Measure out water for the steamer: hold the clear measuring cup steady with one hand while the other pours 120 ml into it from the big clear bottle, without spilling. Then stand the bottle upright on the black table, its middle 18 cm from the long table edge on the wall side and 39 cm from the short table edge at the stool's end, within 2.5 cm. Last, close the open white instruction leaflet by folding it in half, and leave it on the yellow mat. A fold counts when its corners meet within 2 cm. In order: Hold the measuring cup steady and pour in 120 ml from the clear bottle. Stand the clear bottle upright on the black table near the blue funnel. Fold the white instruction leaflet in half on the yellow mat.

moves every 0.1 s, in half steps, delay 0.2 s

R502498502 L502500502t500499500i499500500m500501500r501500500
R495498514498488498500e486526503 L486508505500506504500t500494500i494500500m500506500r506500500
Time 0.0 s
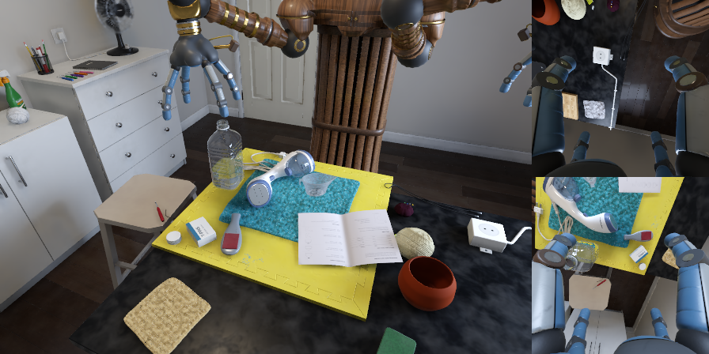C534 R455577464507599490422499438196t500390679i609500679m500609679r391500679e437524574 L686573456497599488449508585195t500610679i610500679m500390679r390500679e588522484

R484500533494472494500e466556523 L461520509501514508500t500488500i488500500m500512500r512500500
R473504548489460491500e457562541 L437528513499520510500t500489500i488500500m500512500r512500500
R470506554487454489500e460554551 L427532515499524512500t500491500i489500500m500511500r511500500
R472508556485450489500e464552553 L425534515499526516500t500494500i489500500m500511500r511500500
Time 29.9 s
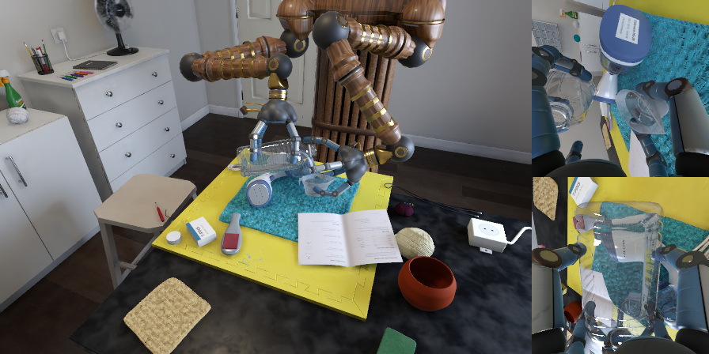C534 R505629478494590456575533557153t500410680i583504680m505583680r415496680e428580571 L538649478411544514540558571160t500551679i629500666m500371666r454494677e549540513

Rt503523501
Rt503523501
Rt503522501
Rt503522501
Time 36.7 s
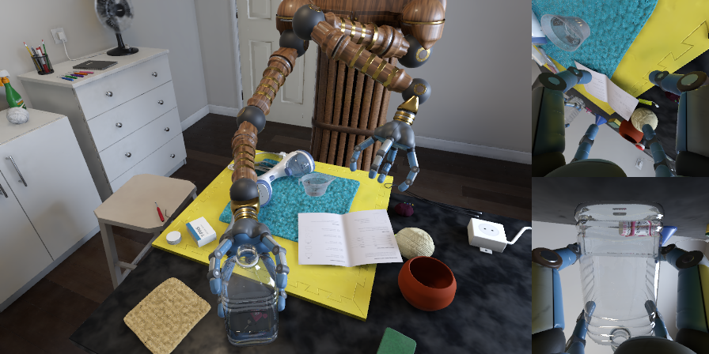C534 R489640354509521403572431492153t500410680i583504680m505582680r416496680e484618528 L586639461461581456545559567139t500579679i579500679m500421679r421500679e535539544

Rt503523501 L506498500e497506508
R504492506t503523501 Le498506502
Rt503523501
Rt503523501
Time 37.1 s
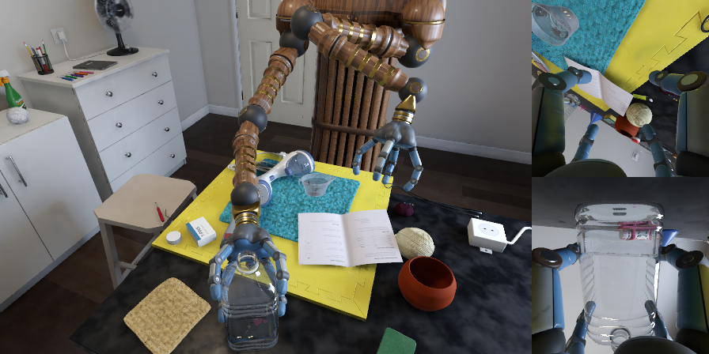C534 R489642353508521403571431491153t500410680i583504680m505582680r416496680e486617526 L588639459467582453546558567139t500579679i579500679m500421679r421500679e534540548

Rt503523501
Rt503523501
R505496508t503523501
R505498508t503523501
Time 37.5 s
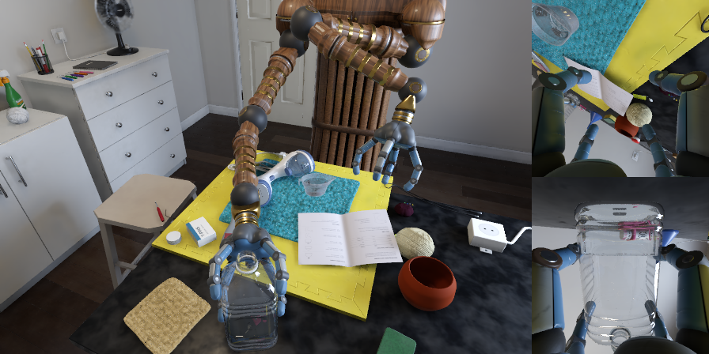C534 R489643353508521403571431491153t500410680i583504680m505582680r416496680e486617527 L588639459467582453546558567139t500579679i579500679m500421679r421500679e534540549

R505498508t503523501
Rt503523501
Rt503523501
Rt503523501
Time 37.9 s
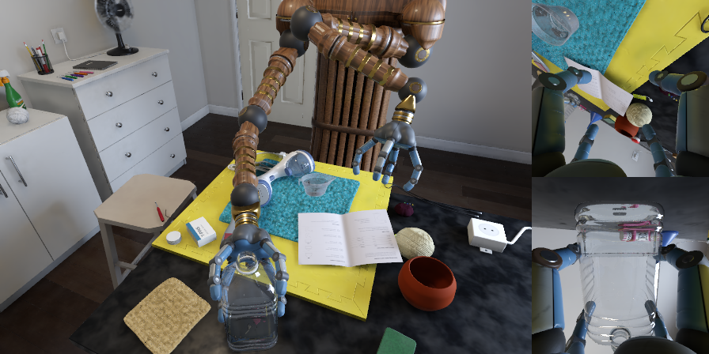C534 R489643354508521403571431491153t500410680i583504680m505582680r416496680e486617527 L588639459467582453546558567139t500579679i579500679m500421679r421500679e534540549

Rt503523501
Rt503521501i465479496m478467496r535521496
R506496506t502510501i483492500m491483500r518509500
Rt500499500i500500501m500500501r500500501
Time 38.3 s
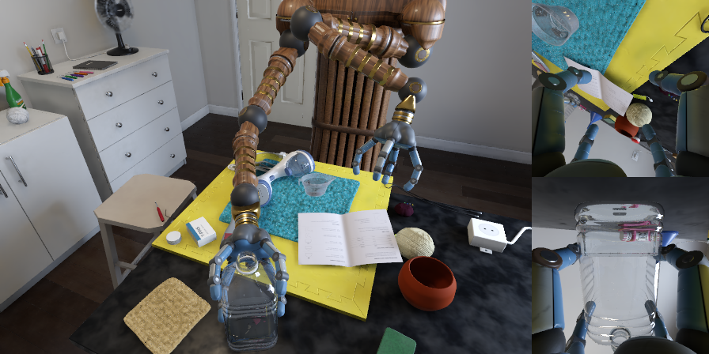C534 R489643354508521403571431491153t500410680i583504680m505582680r416496680e486617527 L588639459467582453546558567139t500579679i579500679m500421679r421500679e534540549

Ri501500500m500501500r499500500
Rt500499500i501499500m499502500r498501500
Rt500499500i501499500m498502500r498502500
Rt500497500i503499500m498504500r496502500
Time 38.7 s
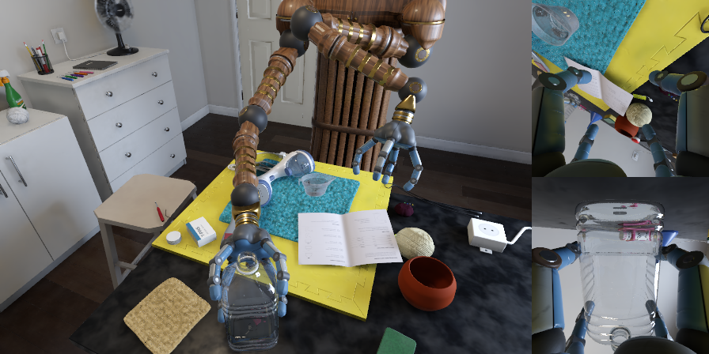C534 R489643354508521402571431491157t500407680i586505680m507584680r414494680e486617527 L588639460467582453546558567139t500579679i579500679m500421679r421500679e534540549

Rt500492500i510497500m496512500r489504500
Rt500492499i513495499m495515499r487506499
Rt500498499i508497499m496509499r492504499
Ri503498499r498502499
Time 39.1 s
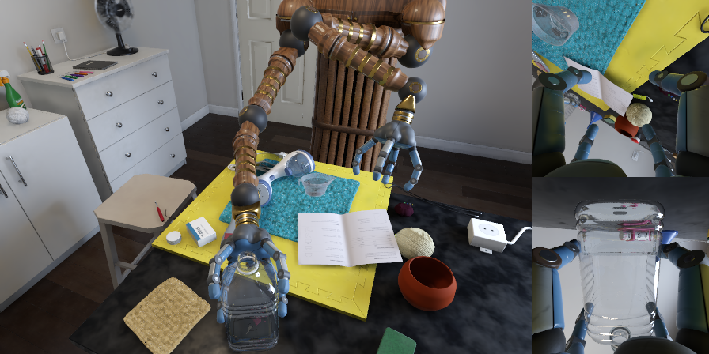C534 R489643354508521403571431491171t500402680i592503680m504592680r407497680e486617527 L588639460467582453546558567139t500579679i579500679m500421679r421500679e534540549

Rt500503500
Rr501500500
hold
hold
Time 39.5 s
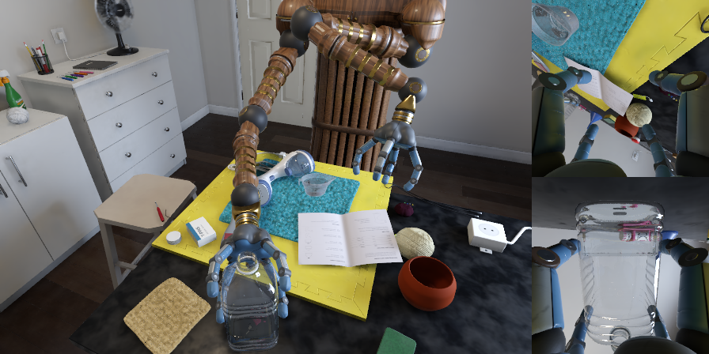C534 R489643354508521403571431491176t500402679i597500679m501597679r402500679e486617527 L588639460467582453546558567139t500579679i579500679m500421679r421500679e534540549

hold
hold
hold
hold
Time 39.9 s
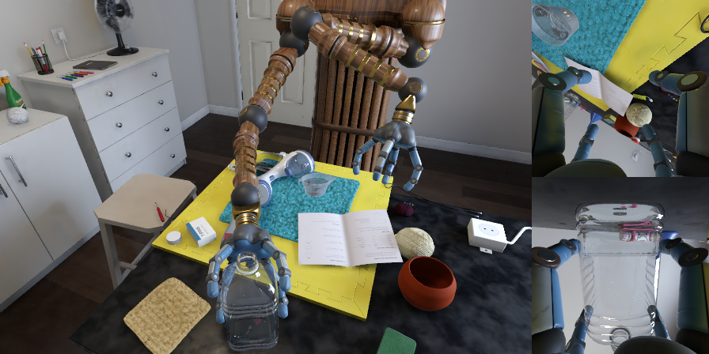C534 R489643354508521403571431491176t500402679i597500679m501597679r402500679e486617527 L588639460467582453546558567139t500579679i579500679m500421679r421500679e534540549

R505494516
R502494532
R501494546
R502490554
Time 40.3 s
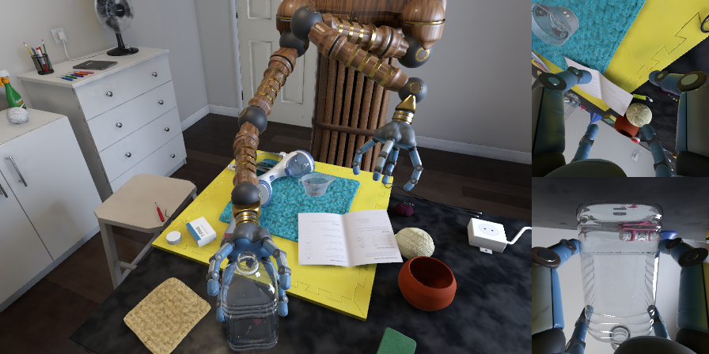C534 R489643355508521403572431491176t500402679i597500679m501597679r402500679e485619528 L588639459467582453546558567139t500579679i579500679m500421679r421500679e534540549

R500488560502498500500
R499484568506496500500
R499478574510492501500
R502476576514488503500
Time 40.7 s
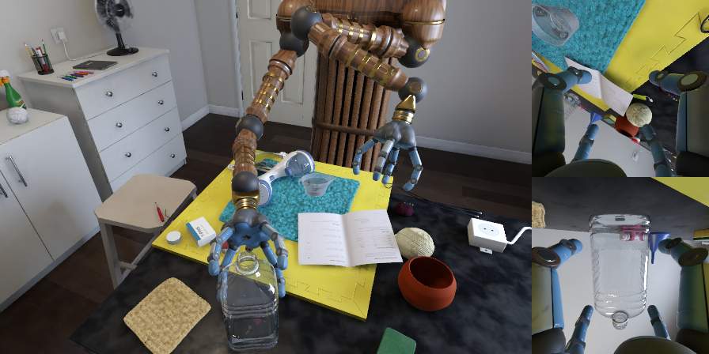C534 R488641368508523403572431490176t500402679i597500679m501597679r403500679e481632539 L588639460467582453546558567139t500579679i579500679m500421679r421500679e534540549

R505478572518484505500
R513484565520480505500
R520490557522474504500
R527496546523470506500
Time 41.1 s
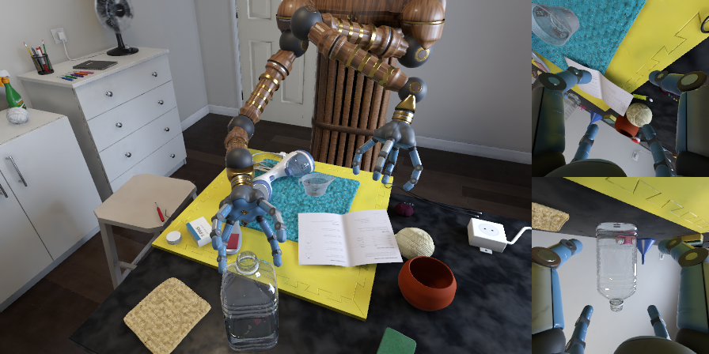C534 R488637384515534407574434488176t500402679i597500679m501597679r403500679e472637550 L588639460467582453546558567139t500579679i579500679m500421679r421500679e534540549

R529498540521468507500
R531500538521468507500
R531500538521468507500
R533502536521468507500e480450477
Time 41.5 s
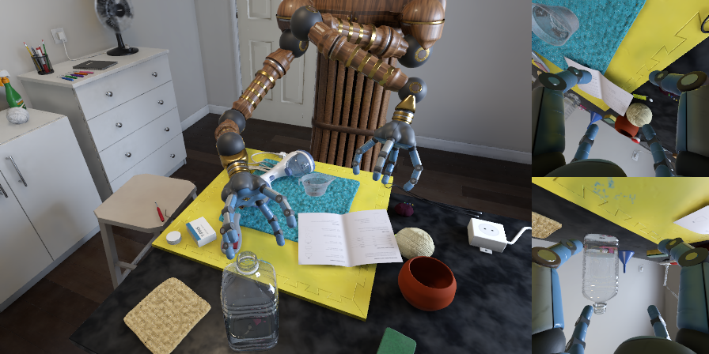C534 R494637394531548418579439494176t500402679i597500679m501597679r403500679e463632552 L588639460467582453546558567139t500579679i579500679m500421679r421500679e534540549

R533502536521468507500
R533500536523468506500
R533500536523468508500
R533500536521468509500
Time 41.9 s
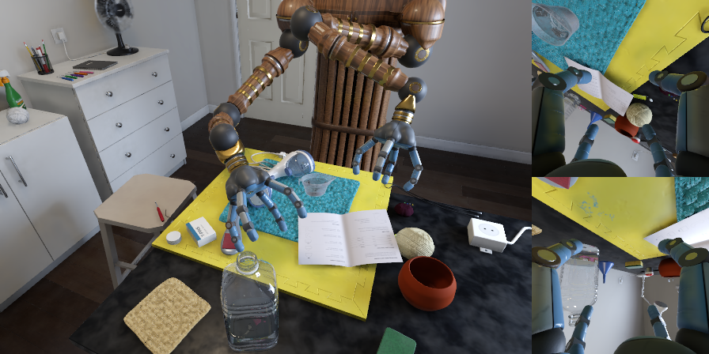C534 R500639403545561434582443503176t500402679i597500679m501597679r403500679e458623550 L588639460467582452546558567139t500579679i579500679m500421679r421500679e534540549

R533502536521468507500
R533502536521468507500
R533500536521470507500
R531498534521472507500
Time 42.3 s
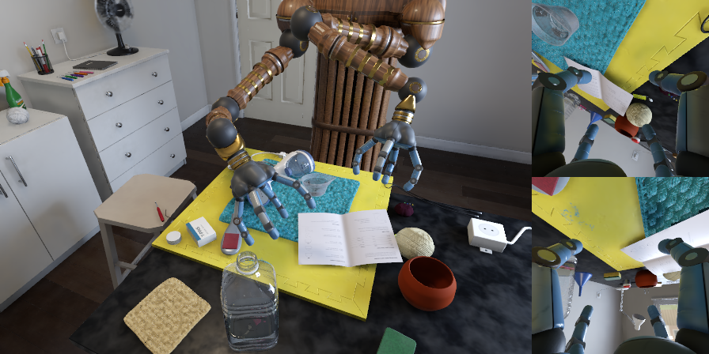C534 R507640411554572456583447514176t500402679i597500679m501597679r403500679e458615544 L588639460467582452546558567139t500579679i579500679m500421679r421500679e534540549

R530500532519472507500
R528500528516474505500
R526500524514478505500e524464466
R522500522512482505500e522468468
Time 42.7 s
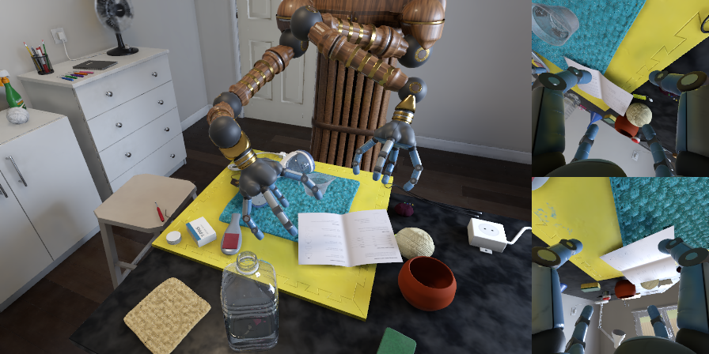C534 R513641419557579478582448524176t500402679i597500679m501597679r403500679e462608537 L588639460467582452546558567139t500579679i579500679m500421679r421500679e534540549

R515500517510488503500e518478479
hold
hold
hold
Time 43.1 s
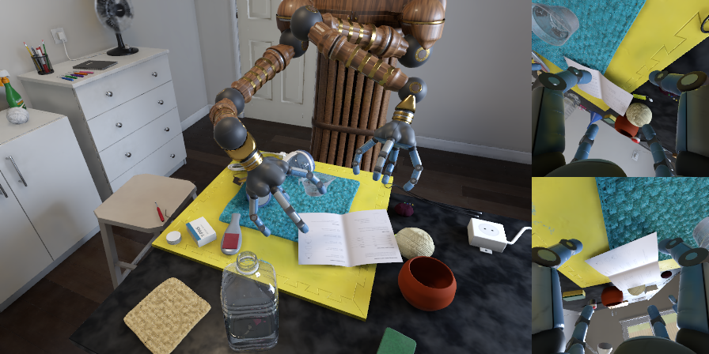C534 R517641423557582491580448529176t500402679i597500679m501597679r403500679e465603533 L588639460467582452546558567139t500579679i579500679m500421679r421500679e534540549

Lt500492502i496500501m500504501r503500502
Lt500466506i485498506m500515507r514499507
Lt500438503i473497510m499530510r530498510
Lt500418489i459495509m499539509r539497509
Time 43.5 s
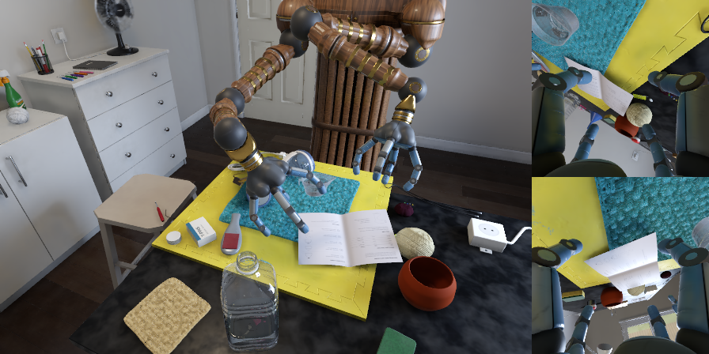C534 R517641423557582491580447529176t500402679i597500679m501597679r403500679e465602532 L588639460467582452546558567133t500575681i578500680m500422680r422500680e534540549

Lt500425475i467496505m499535504r535498504
Li479498501m500520501r520498501
Li491499499m500507500r507499500
Lt500493494i494500498m500507498r507500498
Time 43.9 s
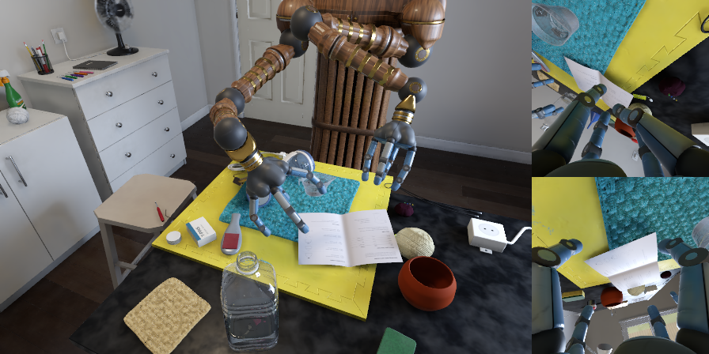C534 R517641423557582491580448529176t500402679i597500679m501597679r403500679e465602532 L588639460467582453546558567005t500484669i541495691m499459690r459497691e534540549

Lt500505504i489502489m500513489r514501488
Lt500512509i489504469m501509467r509503467
Lt500526517i500505450m501503449r500503451
Lt500524516i509503457m501495452r491502459
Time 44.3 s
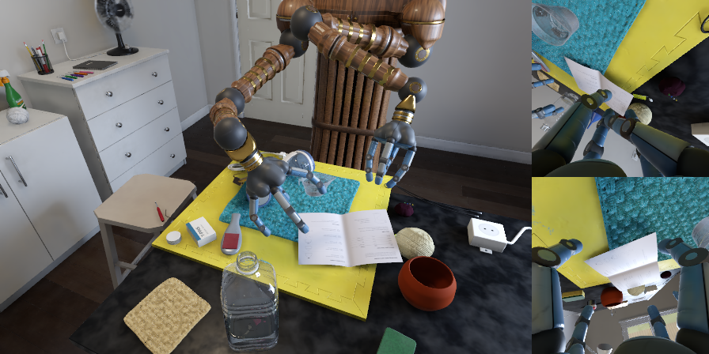C534 R517641423557582491580448529176t500402679i597500679m501597679r403500679e465602532 L588639460467582452546558567000t500475663i527496684m499471685r474497684e534540549

Lt500524515i513501473m501502467r489501477
Lt500509504m500496488
Lt500503501i504500496m500497496r495500497
Lr497500496
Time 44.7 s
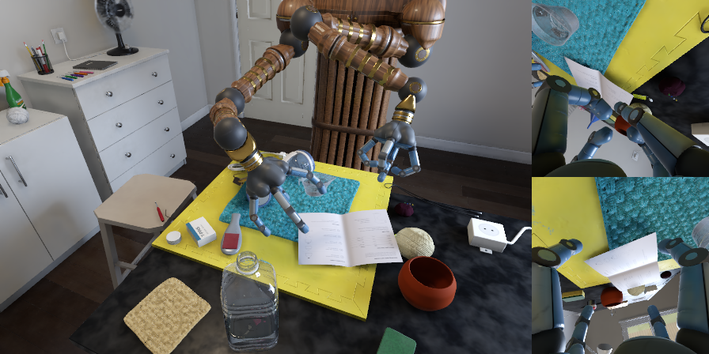C534 R517641423557582491580448529176t500402679i597500679m501597679r403500679e465602532 L588639460467582452546558567010t500498677i531500635m500468636r469500637e534540549

Rt500509503i496500502m499496502r504501502 Lm500499498
Rt500540510i486501506m499482507r514501506
Rt500572507i462503511m499456511r537503511
Rt500594491i442505509m499441508r558503509
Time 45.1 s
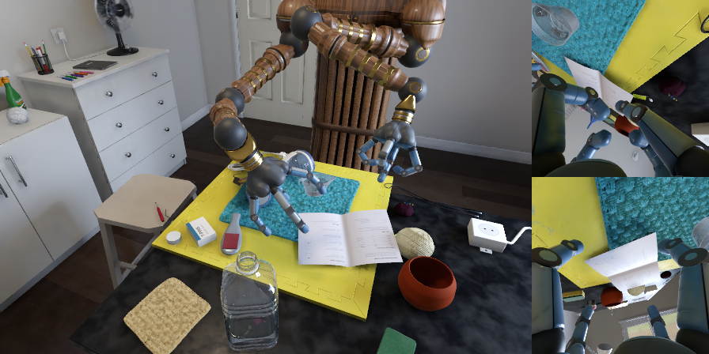C534 R517641423557582491580448529169t500408681i596500680m500596680r404500680e465602532 L588639460467582452546558567015t500500678i534500632m500466632r466500632e534540549

Rt500589471i450504505m499456504r551503505
Rt500559470i466502500m500472500r530501501
Rt500518489i492501500m500493500r510501499
Rt500501499i499500499m500497499r507500498
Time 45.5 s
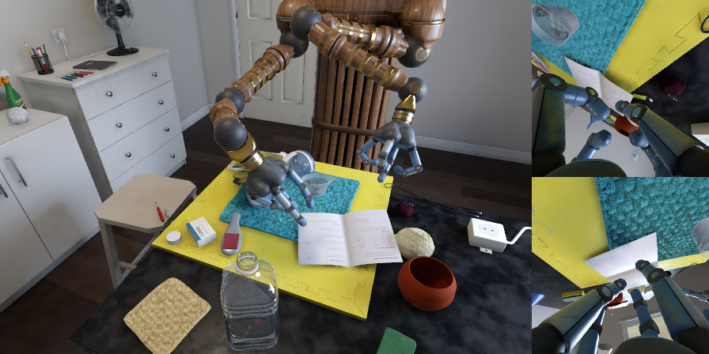C534 R517641423557582491580448529008t500514671i543505691m499542690r457503691e465602532 L588639460467582453546558567015t500500678i534500632m500466632r466500632e534540549

Rt500493505i490498489m500492490r517499487
Rt500491506i491496468m501491467r509497468
Rt500485510i495496449m501497450r502497450
Rt500480512i509497455m501503455r487498456
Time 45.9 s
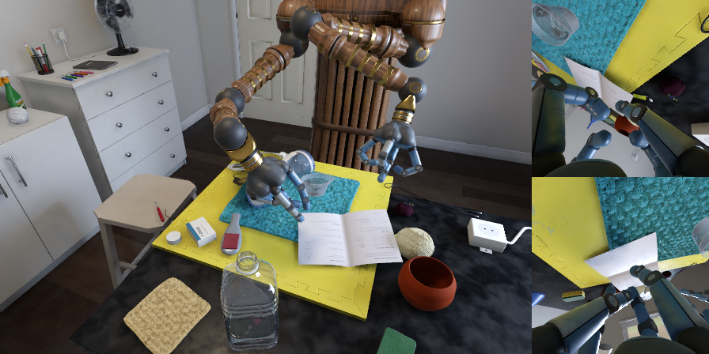C534 R517641423557582491580448529000t500522665i529504685m499530685r475503683e465602532 L588639460467582453546558567015t500500678i534500632m500466632r466500632e534540549

Rm501495466r487499474
Rt500489506i508499491m500505491
Rt500497502i503500497m500504496r496500497
Rt500499501m500503497
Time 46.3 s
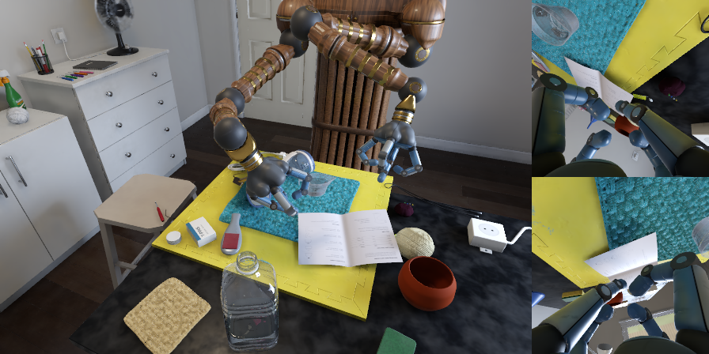C534 R516641423557582491580448529009t500502677i532500634m500531636r468500634e465602532 L588639460467582453546558567015t500500678i534500632m500466632r466500632e534540549

R508512503
R516532505
R523550506m500500499 L504512498
R525556506 L503532492
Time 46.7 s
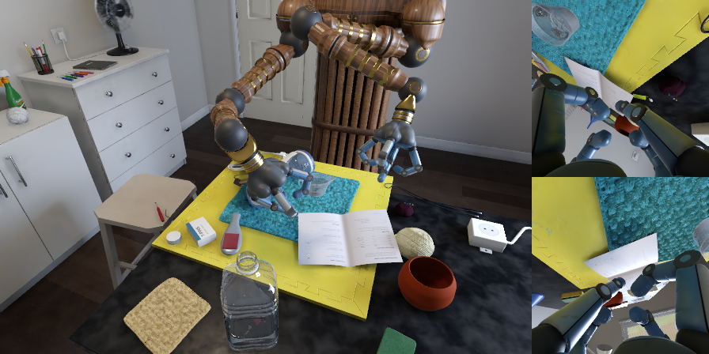C534 R517643424557582491580448529015t500500679i534500632m500534633r466500632e465603532 L588639460467582452546558567015t500500678i534500632m500466632r466500632e534540549

R523554506 L501548488
R521550507 L501554486e496544472
R516542505 L503554484e498542470
R512532503 L502554478e500548468
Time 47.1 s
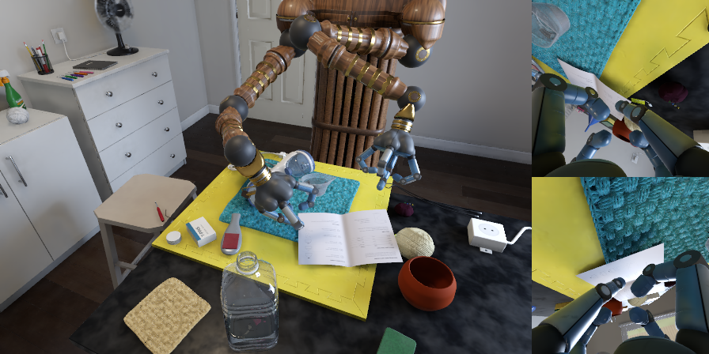C534 R522655425557582491580447529015t500500679i534500632m500534632r466500632e468610534 L588647457467582453547557567015t500500678i534500632m500466632r466500632e533547546

R508524503 L500552472e502544468
R506518502 L499544464
R504514502 L497530458500504500500
R504510502 L495516458500508500500
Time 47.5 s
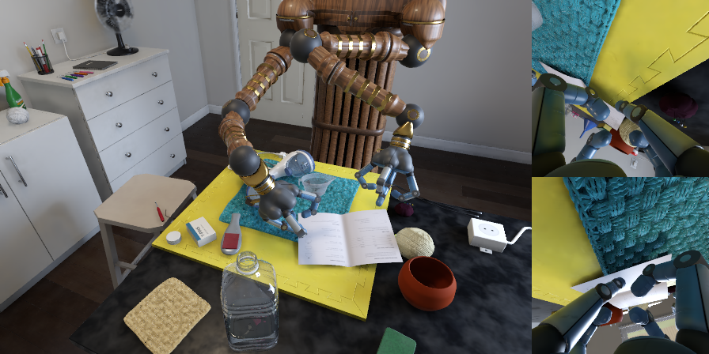C534 R524663425557582491580447529015t500500679i534500632m500534632r466500632e469614535 L588659451467582453546558567015t500500678i534500632m500466632r466500632e533556539

R504508502 L491498465500512500500
L488482473500518500500e512498471
Re504492494 L487470481500524500500e512488473
R504500502t500497501 L485462491500528500500e510490477
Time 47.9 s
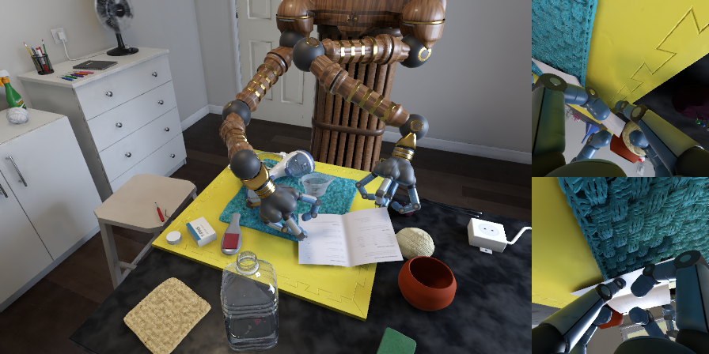C534 R524665425557582491580448529013t500502678i534500632m500534632r466500632e470615535 L586661443464582456552557564015t500500678i534500632m500466632r466500632e535561532

L484460497500530500500e511492479
L482462499500530502500e511490479
Rt500496502 L480464497500530502500e511490479
L478470498500530502500e509494481
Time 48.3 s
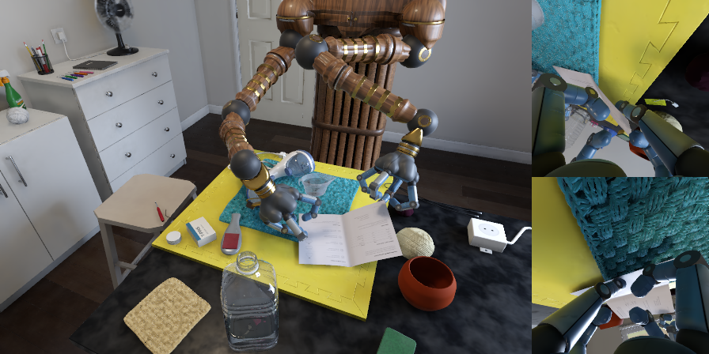C534 R524665425557582491580448529013t500502677i534500632m500534632r466500632e470615535 L581653441456582464564557551015t500500678i534500632m500466632r466500632e537559528

Rt500496503 L476474498500532502500e509498479
Rt500496503 L474478498500532500500e509500481
L474482498500530500500
Rt500495502 L472482498500530502500
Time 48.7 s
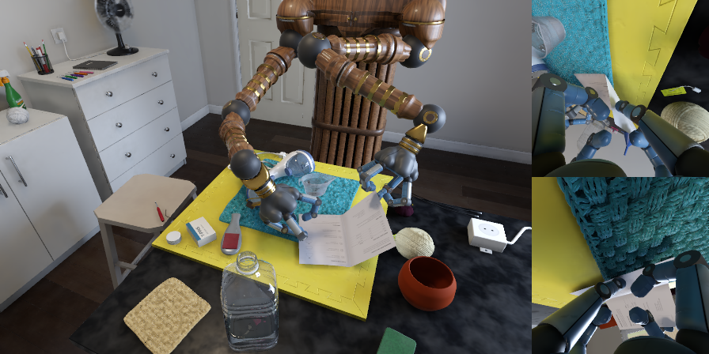C534 R525665425557582491580447529013t500501678i534500632m500534632r466500632e469615535 L576647441448582476574557535015t500500678i534500632m500466632r466500632e539557525

L469482492500528502500
L469484484500524502500
Rt500494503 L466488476500520500500e509498483
L462492469500514500500
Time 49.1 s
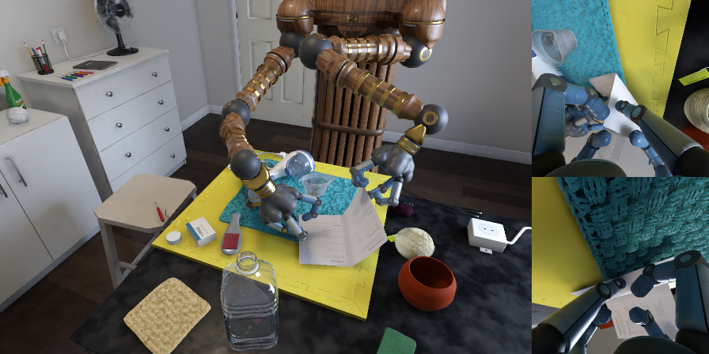C534 R525665425557582491580447529013t500501678i534500632m500534632r466500632e469615535 L569643440444582487580557518015t500500678i534500632m500466632r466500632e540557522

L457496463500510502500
L455500459500508502500
Rt500494503 L453506459e509510481
L453512463498502500500e505510488
